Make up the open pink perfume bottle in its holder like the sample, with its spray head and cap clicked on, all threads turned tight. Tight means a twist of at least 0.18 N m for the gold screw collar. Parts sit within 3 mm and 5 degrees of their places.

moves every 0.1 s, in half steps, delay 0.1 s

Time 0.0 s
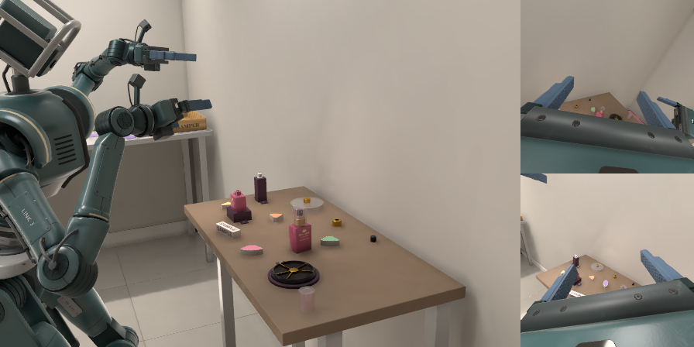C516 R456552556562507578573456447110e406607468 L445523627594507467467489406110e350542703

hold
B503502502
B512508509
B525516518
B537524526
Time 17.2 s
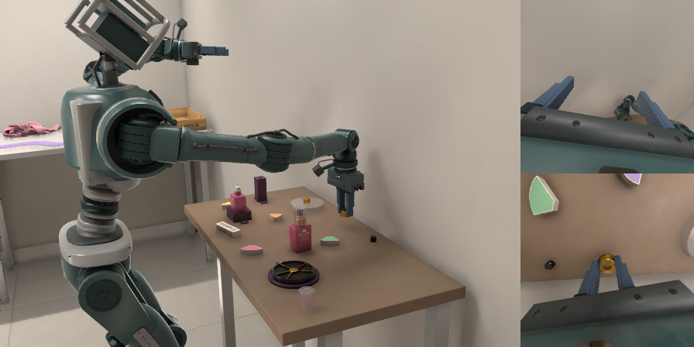C516 R551639612500600500447500585026e502577556 L471523672600507499499489401110e357542713

R395464539502454501500
R394464541500454500500
R394464541499454502500
R394464541499454502500
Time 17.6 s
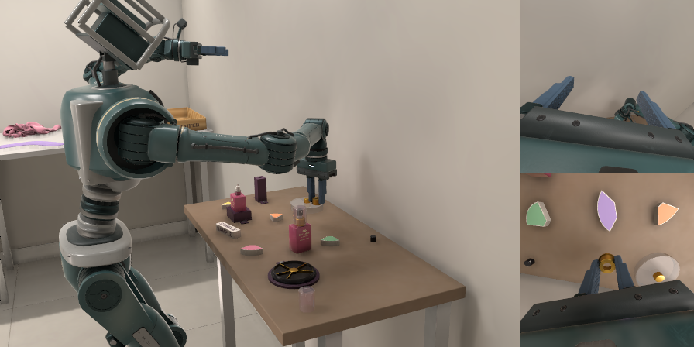C516 R531632620501600500423500564026e504575550 L471523672600507499499489401110e357542713

R394464541499454502500e497496523
R394466541499454502500
R394466541499454502500
R395466539500454500500
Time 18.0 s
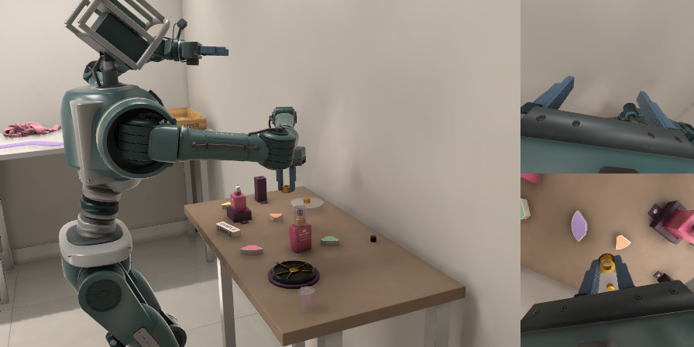C516 R509624628500600500407500536026e503574554 L471523672600507499499489401110e357542713

R395472539500456500500
R398480538500456500500
R411488534499462502500
R431494527499470502500
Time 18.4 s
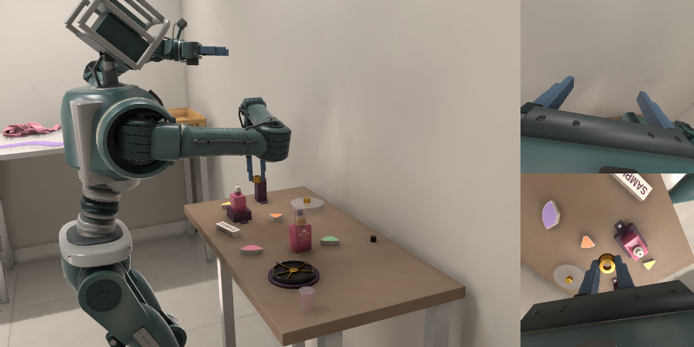C516 R487618636500600500400500504026e501571563 L471523672600507499499489401110e357542713

R455498516502480501500
R480500507
hold
hold
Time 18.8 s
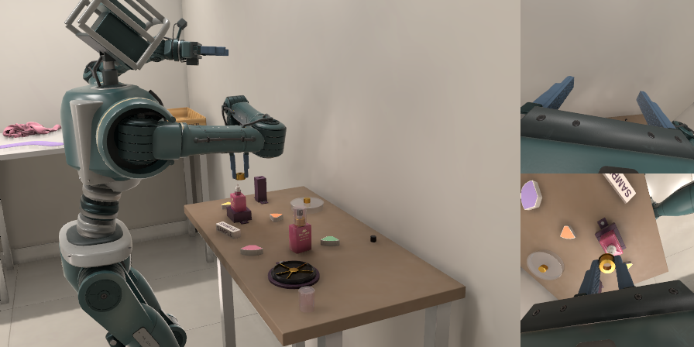C516 R477617640500600500401500488026e499571569 L471523672600507499499489401110e357542713

hold
R496506495
R490514493
R489528492
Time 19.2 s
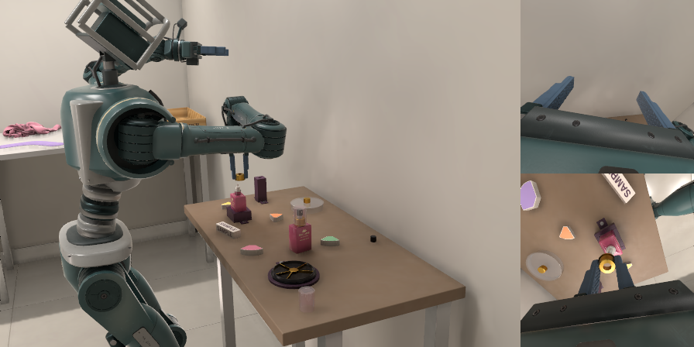C516 R477618640500600501401500489026e499571568 L471523672600507499499489401110e357542713

R490536493
R496534495
R498526499
R500520500
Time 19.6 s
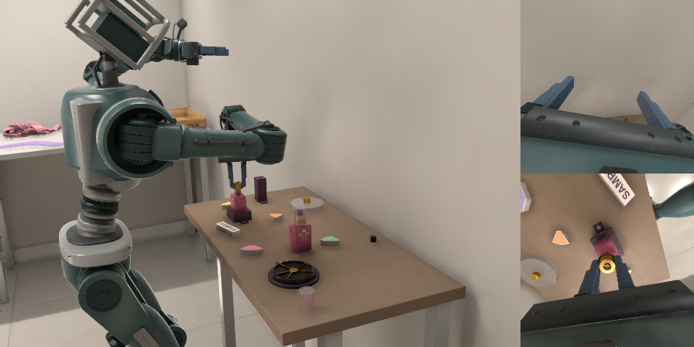C516 R475625638500600500401500489026e499575567 L471523672600507499499489401110e357542713

R500518500
hold
hold
hold
R497508501500540500500
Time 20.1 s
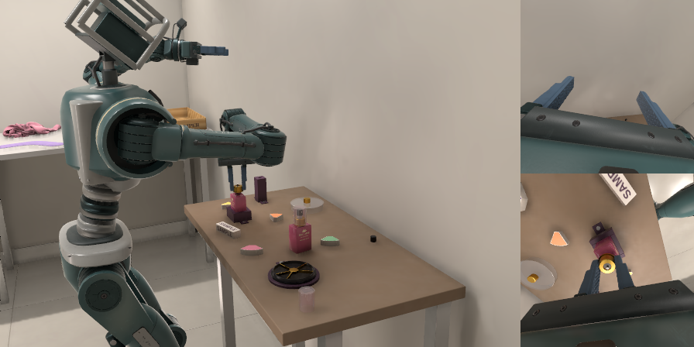C516 R475626638500600501401500488026e499576567 L471523672600507499499489401110e357542713

R496506500500582500500
R498506499499602502500e495522502
R501504498499604502500
R503498499500602500500
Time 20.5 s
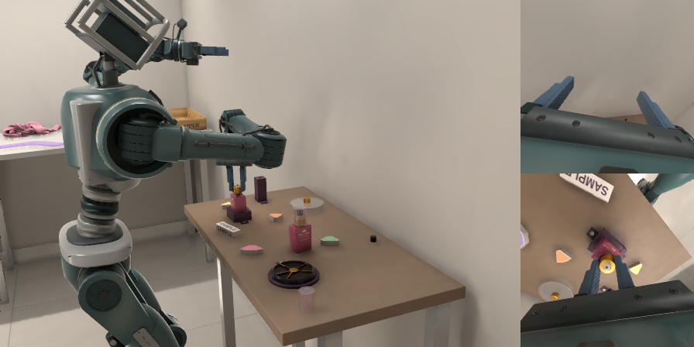C516 R475627638500600500406500533026e498578567 L471523672600507499499489401110e357542713

R502498501501590498500
R501500503500524500500
R500500504500454500500
R497500501500410500500
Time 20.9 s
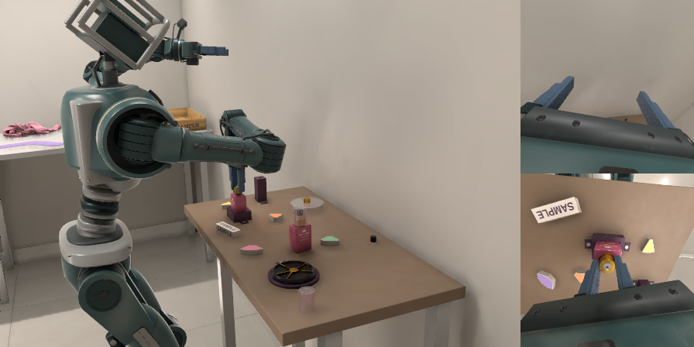C516 R475627638500600500435500576026e498580567 L471523672600507499499489401110e357542713

R496500498500396500500e502490501
R499500497500392500500
R503502499500400500500
R503502499500436500500
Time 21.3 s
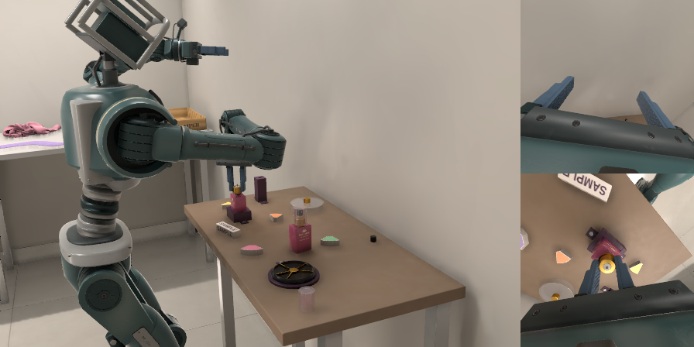C516 R475627638499600500401499517026e498577567 L471523672600507499499489401110e357542713

hold
R500500500500496500500
hold
hold
R500502500
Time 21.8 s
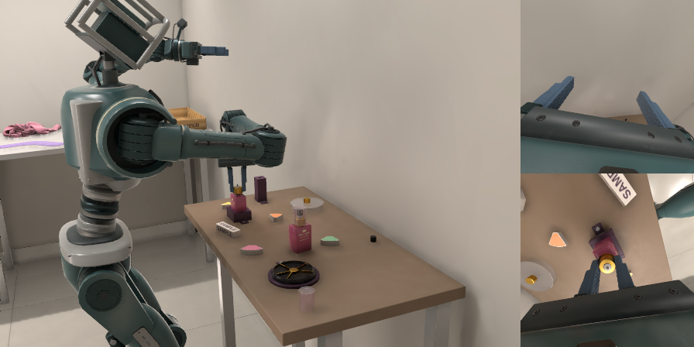C516 R475627638499600500401499489026e499576567 L471523672600507499499489401110e357542713

R500504500500508500500
R500504500500546500500
R500504500500588500500
R500504500500612500500e496522500
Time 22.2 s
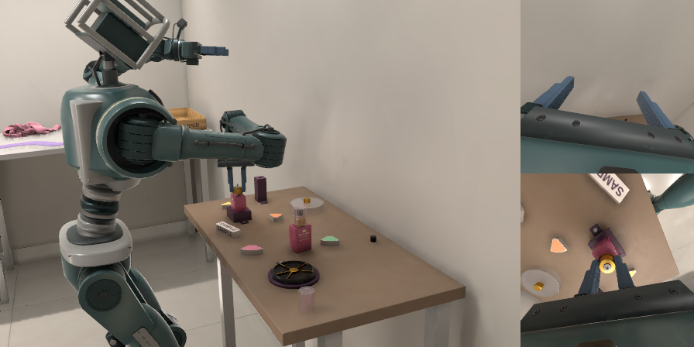C516 R475628638499600500400499510026e499577567 L471523672600507499499489401110e357542713

R500504500500616500500
R500504500500616500500
R499504502500616500500
R499502502500618500500
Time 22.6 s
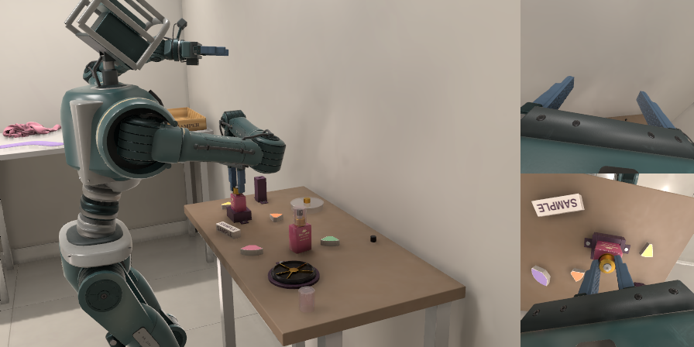C516 R475628638500600500439500579026e498580567 L471523672600507499499489401110e357542713

R499502502500618500500e493524501
R501502503502618501500e498508499
R501502503502616501500
R501502503502616501500
